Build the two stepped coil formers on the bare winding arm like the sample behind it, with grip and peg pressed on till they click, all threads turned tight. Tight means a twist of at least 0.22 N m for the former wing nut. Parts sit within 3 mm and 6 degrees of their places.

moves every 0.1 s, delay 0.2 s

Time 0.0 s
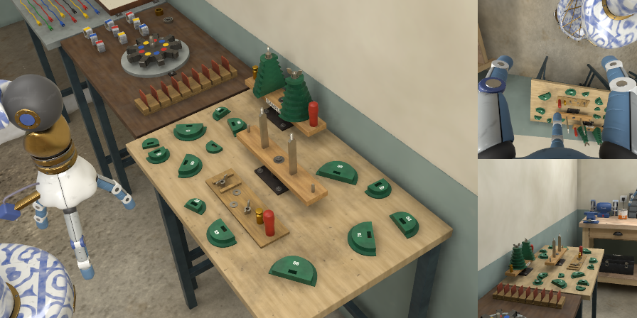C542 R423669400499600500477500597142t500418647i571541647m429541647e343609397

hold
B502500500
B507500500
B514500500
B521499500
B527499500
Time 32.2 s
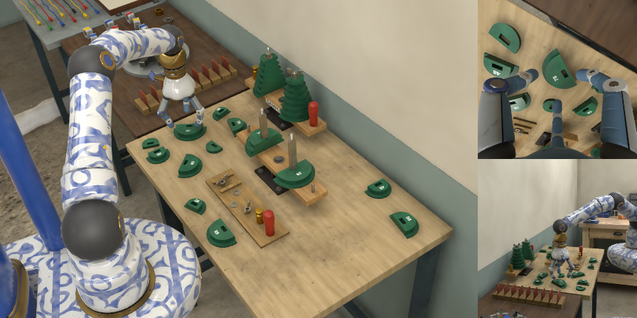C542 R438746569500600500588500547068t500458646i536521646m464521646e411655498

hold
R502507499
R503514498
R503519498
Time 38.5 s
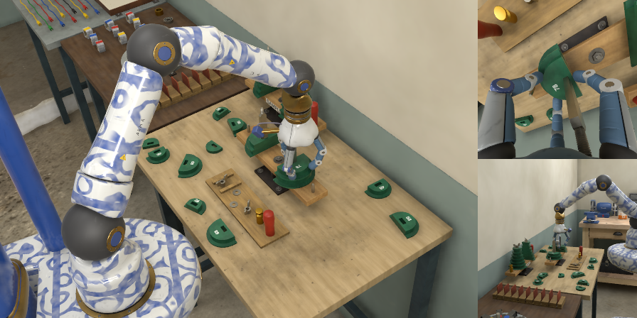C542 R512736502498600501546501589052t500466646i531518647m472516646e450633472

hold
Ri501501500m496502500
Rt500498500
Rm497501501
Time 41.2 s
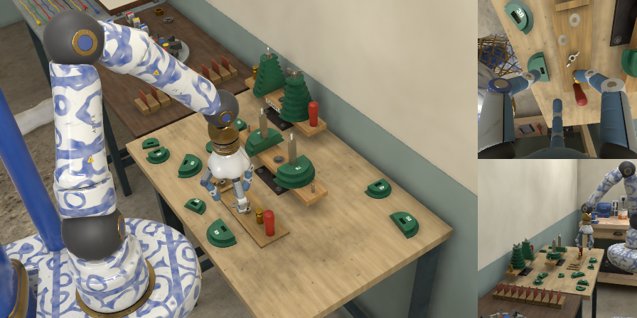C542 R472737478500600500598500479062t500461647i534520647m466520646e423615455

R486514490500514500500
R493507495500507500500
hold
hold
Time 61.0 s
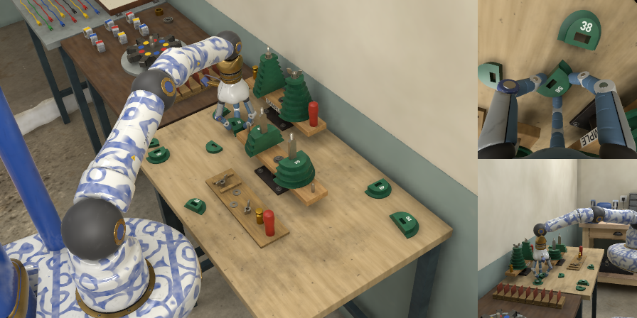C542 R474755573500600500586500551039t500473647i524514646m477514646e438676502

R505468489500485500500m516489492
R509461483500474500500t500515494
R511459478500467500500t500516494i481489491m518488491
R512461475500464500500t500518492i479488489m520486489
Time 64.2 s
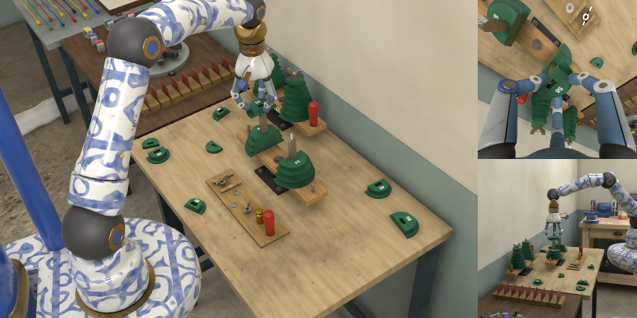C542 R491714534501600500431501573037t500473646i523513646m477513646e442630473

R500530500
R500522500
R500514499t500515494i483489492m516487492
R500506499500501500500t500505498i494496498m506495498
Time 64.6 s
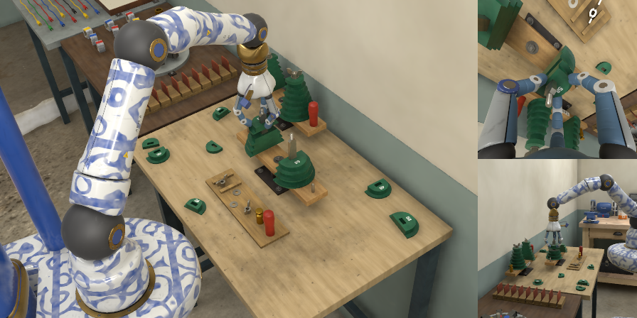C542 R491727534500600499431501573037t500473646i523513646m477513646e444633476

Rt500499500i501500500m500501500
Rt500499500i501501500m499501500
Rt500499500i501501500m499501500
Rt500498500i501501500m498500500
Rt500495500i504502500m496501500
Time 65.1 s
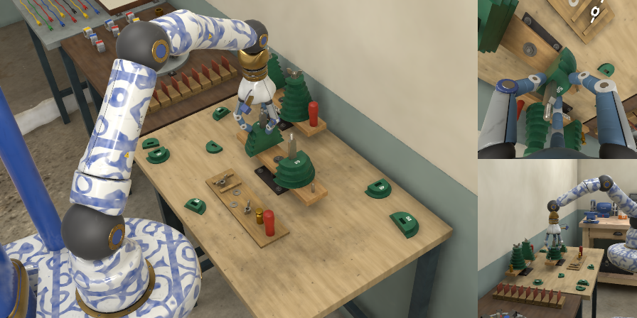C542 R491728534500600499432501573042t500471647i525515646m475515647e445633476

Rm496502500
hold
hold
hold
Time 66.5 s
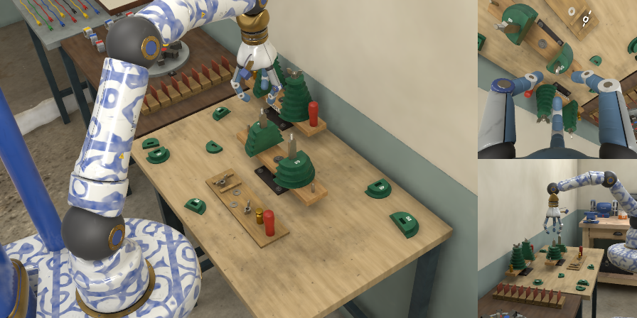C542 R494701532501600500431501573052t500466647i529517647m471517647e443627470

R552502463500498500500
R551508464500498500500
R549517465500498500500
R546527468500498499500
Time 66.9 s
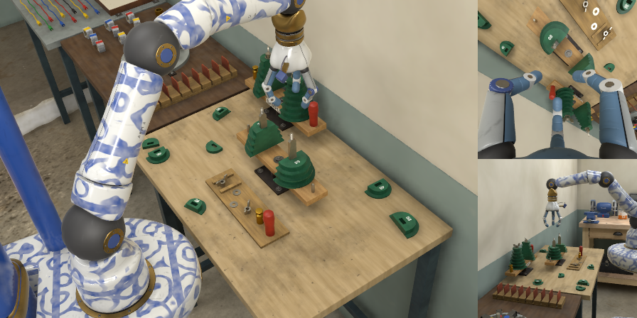C542 R514698517500600500429500570056t500464647i531518647m469518647e452628465

R543534470500498499500
R541537471500498499500e526520499
R541538471500498499500
R540538471500498499500
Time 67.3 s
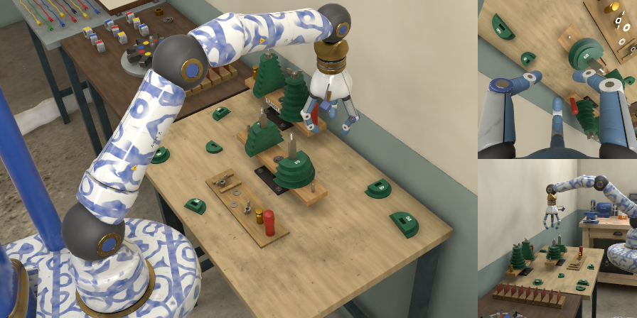C542 R534708502500600500427500568056t500464647i531518647m469518647e465635462

R541538471500498500500
R541538471500498499500
R541538471500498499500
R538536473
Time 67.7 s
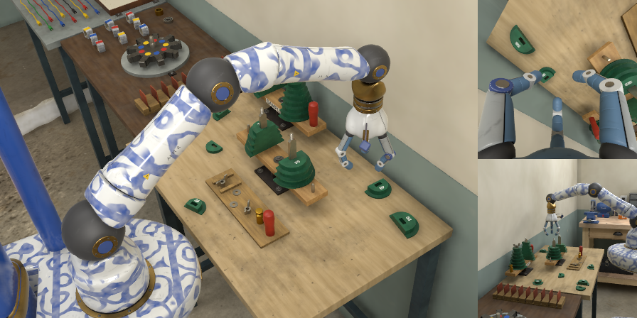C542 R553727487499600500424500565056t500464647i531518647m469518647e481651458

R535534475501499499500
R527526481501499499500
R518516487500499499500
R509508494
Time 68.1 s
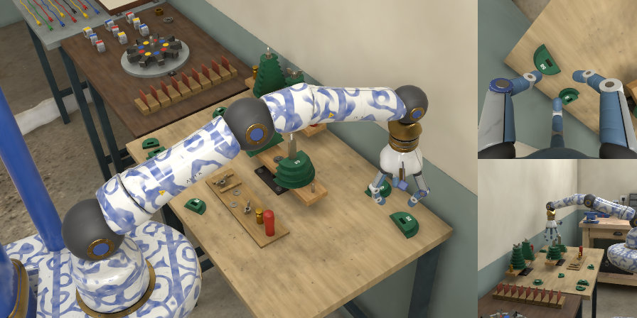C542 R567741476499600500423500564056t500464647i531518647m469518647e491666452

hold
hold
hold
hold
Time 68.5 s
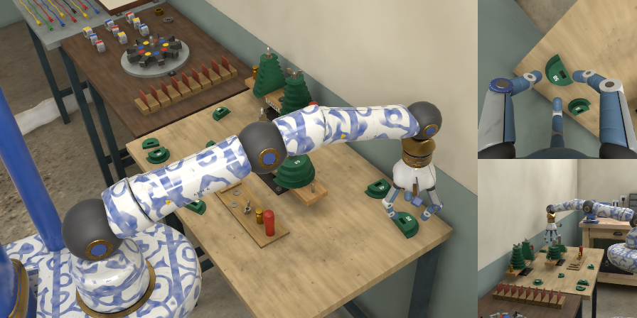C542 R572745472500600500422500563056t500464647i531518647m469518647e494674450

hold
R500506501
R500514502
R500519503500499500500
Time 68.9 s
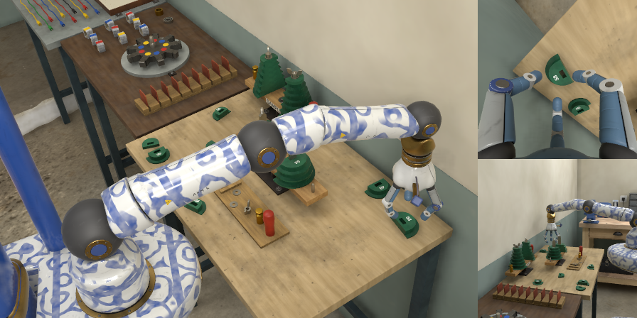C542 R572745472500600500422500563056t500464647i531518647m469518647e494674450

R500520502t500503500i498499500m503498500
R500515500t500505500i496498500m505497500
R500509500t500505500
R500504500t500505500i496498500m505497500
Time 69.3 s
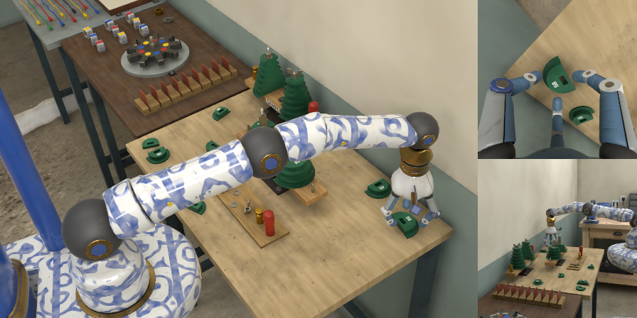C542 R572754473500600500422500562054t500465647i530518647m470517647e495678450

Rt500505500i496497500m505497500
Rt500505500i496497500
Rt500505500i496497500m505497500
Rt500503499i495497498m505497498
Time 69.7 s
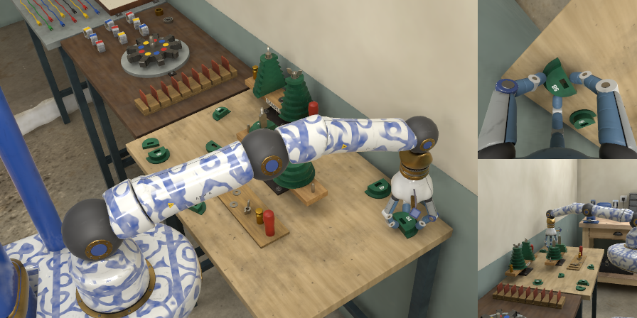C542 R572755473500600500422500562042t500472647i526515647m476514647e495679450

Rt500511496i486492494m514492494
R499499500t500518492i477487488m522487487
R498491500500501500500t500519491i476486487m524486486
R496481502500503500500m523487487
R485472507500510500500m523488488
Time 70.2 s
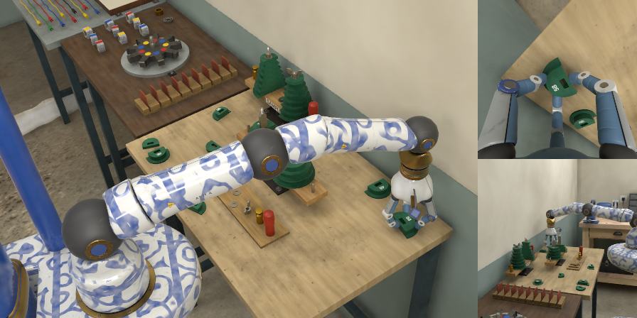C542 R572755473500600500422500562038t500474646i524514646m478512646e495679450

R473467513500519500500
R463464517500526500500m523489488e469445518
R458465519500529501500e464450519
R456466520500531501500
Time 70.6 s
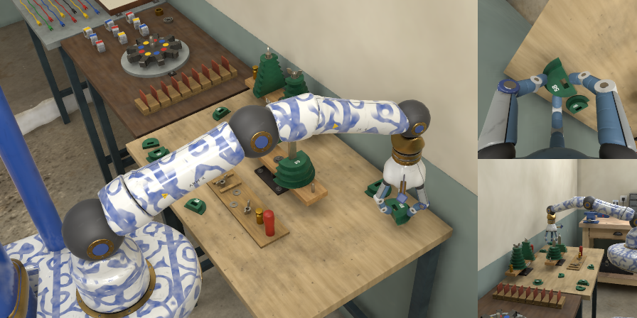C542 R566745476501600500432500574037t500475646i524514646m478512646e490664454

R455466520500531501500
R455466520500531501500
R455466520500531501500
R456466520499531501500
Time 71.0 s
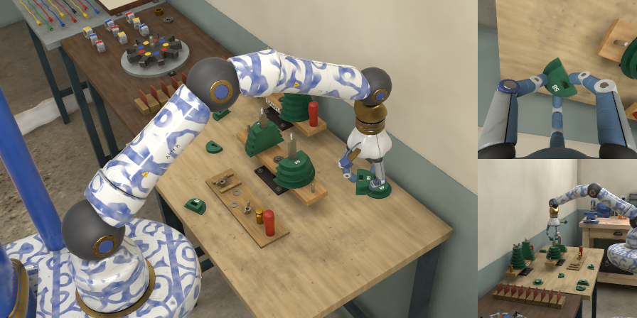C542 R548730485501600500471500596037t500475646i525514646m478512646e474643461

R457466520499531501500
R459469519500528501500
R464473517500525501500
R474479512500519501500
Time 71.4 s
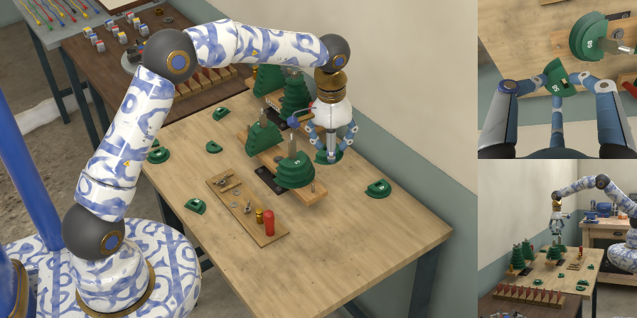C542 R529715494501600500518500598037t500475646i525514646m478512646e456630464

R483487508500512501500
R492493504500506501500
hold
hold
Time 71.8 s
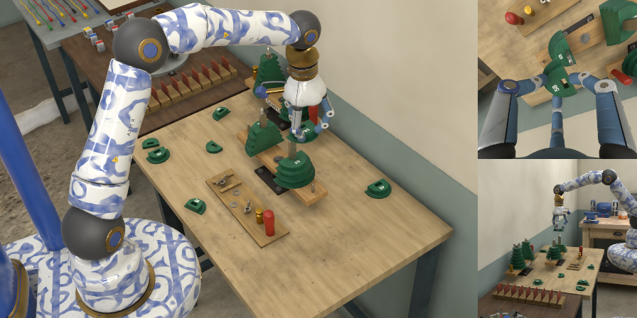C542 R517706500501600500545500589037t500475646i525514646m478512646e447625464

Ri476485487m523490488
hold
hold
R500500500
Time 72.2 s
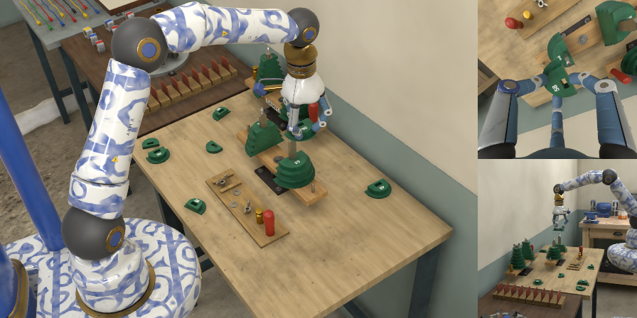C542 R516706501500600500547500588037t500475646i525514646m478512646e447625464

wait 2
R492502503e494500503
R485504506500500501500
R487506505
R493507503500500501500
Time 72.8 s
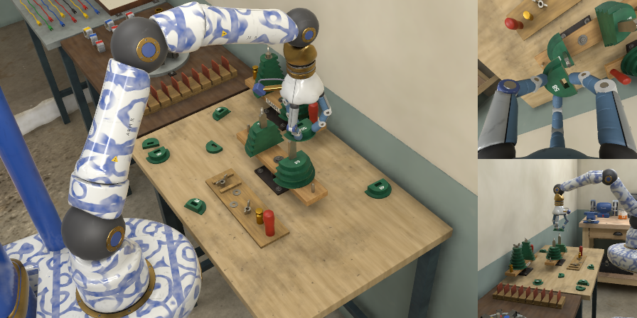C542 R515706501500600500547500588037t500475646i525514646m479513646e446625464

R497509501
R499512500
R500520500
R501528500
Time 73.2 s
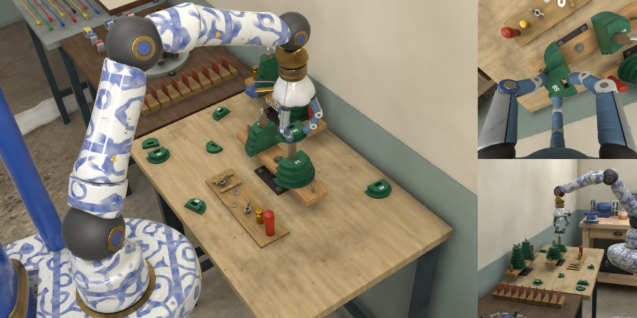C542 R511710503499600500547501588037t500475646i525514646m479513646e444625465

R500532500
R500531500
R500523499
R499515499t500513495i481489491m518492492
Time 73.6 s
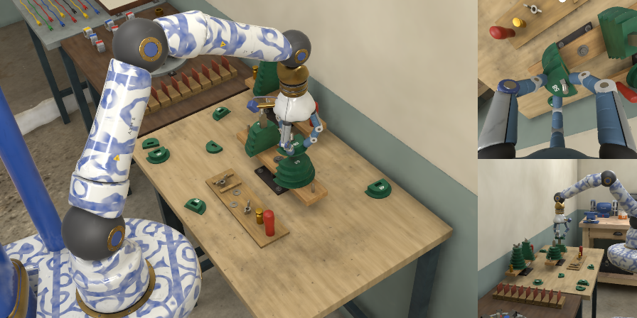C542 R511721503498600500547501589037t500475646i525514646m479513646e446627468

R499507500t500504499i493496498m506497498
Rt500499500i501500500m499500500
Rt500499500i501500500m499500500
Rt500498500i501501500m499501500
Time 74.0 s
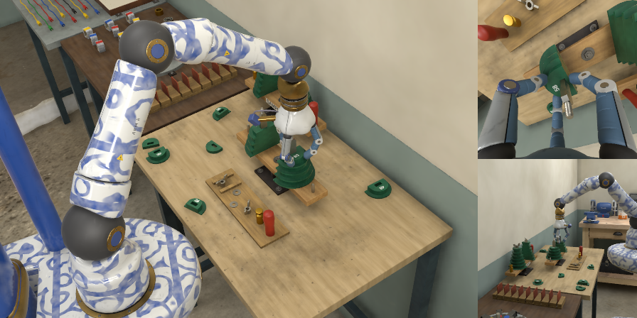C542 R511728503498600500547501588038t500474646i525515646m478513646e448629469

Rt500498500i502501500m499501500
Rt500496500i504502500m496503500
Rt500495500m495503500
Ri501501500
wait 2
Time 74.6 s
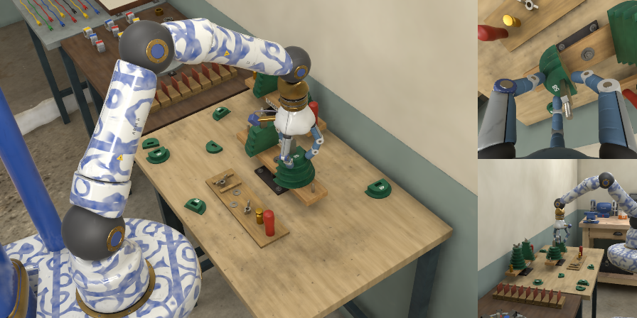C542 R511728503499600500547501588048t500469646i529517647m473516646e448629469

hold
R500488500
R500474500
R500457499e491489491
R502447500e491489490
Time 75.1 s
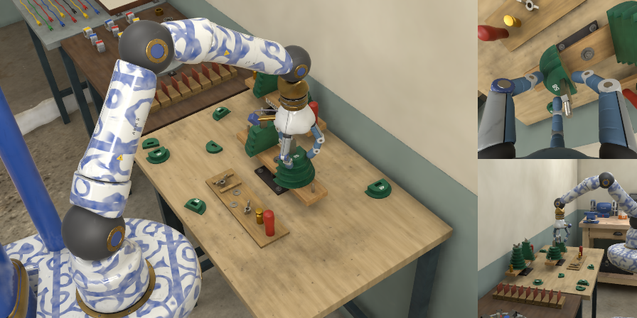C542 R511726503499600500547501588052t500467646i529517647m471517646e448629469

R511452500500502500500
R522469499500506500500
R535502499500509500500
R544532499500511500500
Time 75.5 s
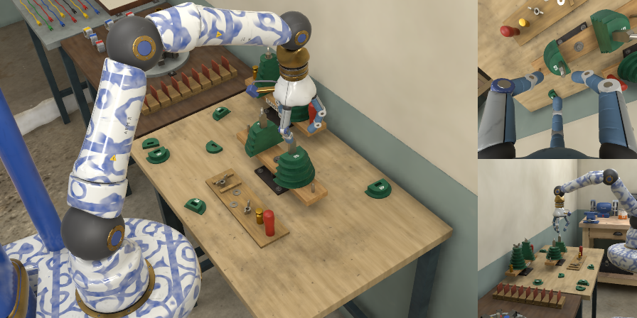C542 R513707503499600501547500588052t500467646i529517647m471517646e445625465

R548546499500513500500
R549548498500513500500
R548548498500513499500
R548549498500513499500
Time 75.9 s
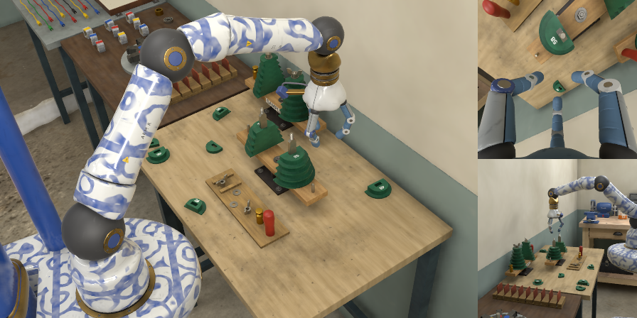C542 R530715502499600500561501579052t500467646i529517647m471517646e459636470

R546547498501512499500
R543544498501511498500
R533534499501509499500
R522523499501506499500
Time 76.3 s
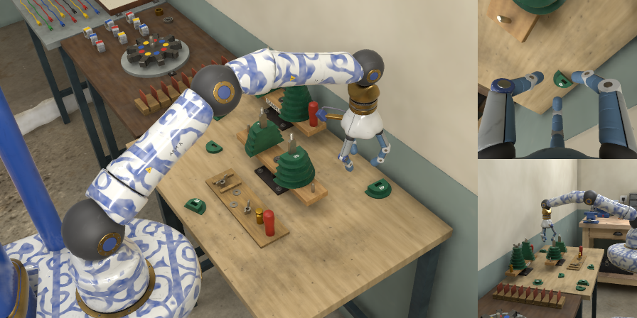C542 R551735501499600499575501567052t500467646i529517647m471517646e477659471

R511512499501503499500
hold
hold
R501500500
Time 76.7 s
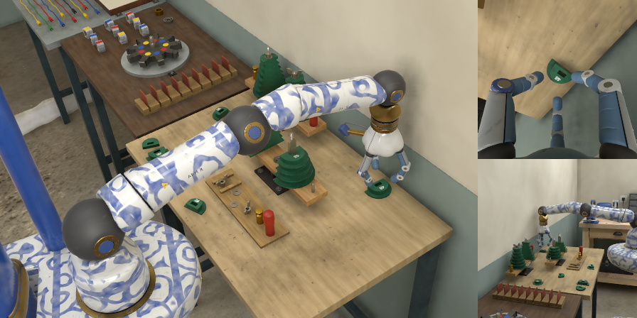C542 R561745500500600500581501559052t500467646i529517647m471517646e487677466

hold
hold
hold
R500507500
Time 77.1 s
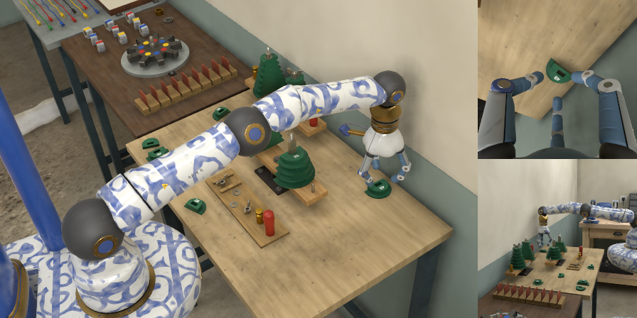C542 R561745500500600500581500559052t500467646i529517647m471517646e487678466

R500514500
R500519501
R500519500t500502500i498498500m502499500
R501516500t500504500i496497500m504498500
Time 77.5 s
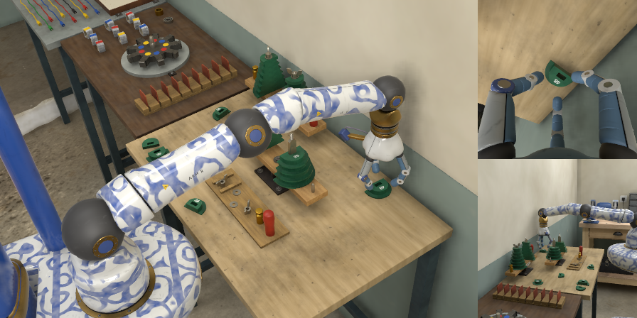C542 R561751500500600500581500559052t500467646i529517647m471517646e488680467

R501510500t500504500i496497500
R500504500t500504500i496498500m504498500
Rt500504500i496498500m504498500
Rt500504500i496498500m504497500
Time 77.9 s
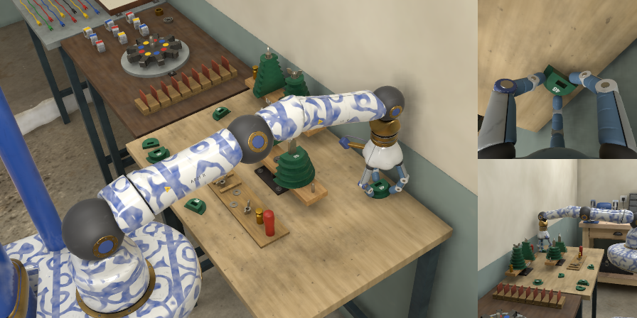C542 R561755500500600500581500559044t500470646i526515647m474515646e488683466

Rt500504500i496498500m504497500
Rt500504500i495497500m504497500
Rt500502499i496497498m504498498
R500498500t500507497i490494495m510495495
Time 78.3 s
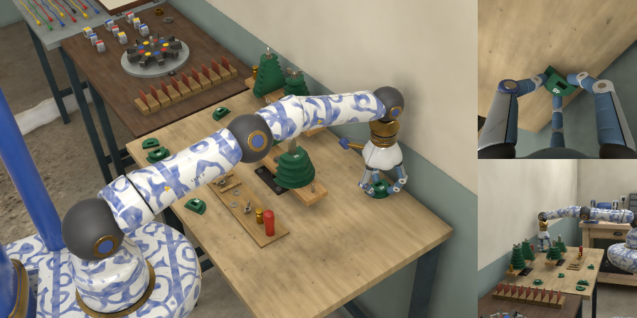C542 R561755500500600500581500559036t500474647i522513647m478513647e488682467

R498491500t500512495i484491492m516491492
R495481500i484491492
R483470499500499500500t500512495e480457513
R470463499e467441517
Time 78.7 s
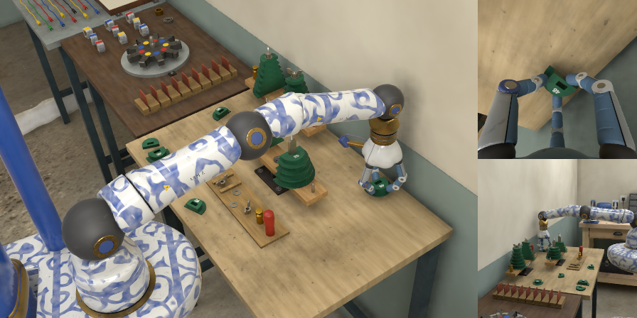C542 R561753500500600500581500559033t500475646i521512646m479512646e487681467

R460459499500499500500
R457460499
R456460498499498500500
R455459498
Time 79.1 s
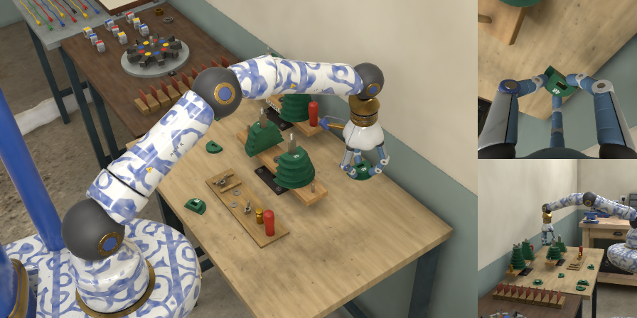C542 R545735501501600501580499560033t500476646i521512646m479512646e471652473

R454459499499499501500
R455460499499499501500
R458462498499498501500
R462465499e468475487
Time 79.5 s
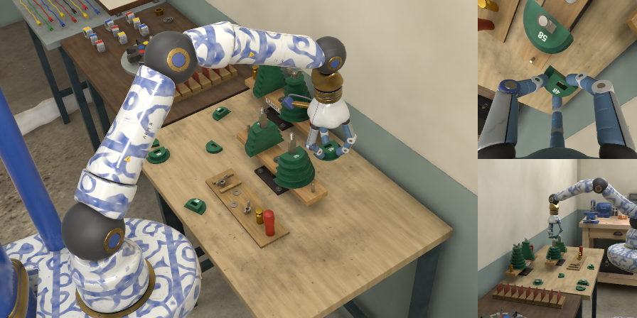C542 R528720500501600501579499562033t500476646i521512646m479512646e457637472

R471473499m516493493
R481483500
R491492500
R497497500
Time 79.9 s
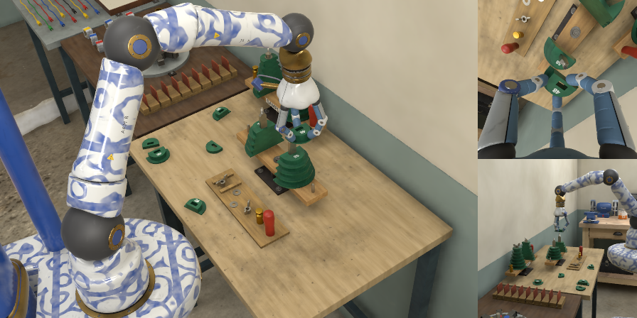C542 R513707500501600501578499563033t500476646i521512646m479512646e443625466

hold
hold
hold
hold
hold
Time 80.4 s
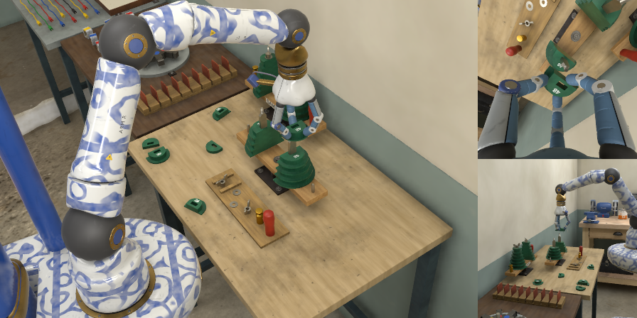C542 R512706500500600500578500563033t500476646i521512646m479512646e441624465

R496503506500498500500
R493506511500496501500
R494507509
R498509503500499500500
R499513500
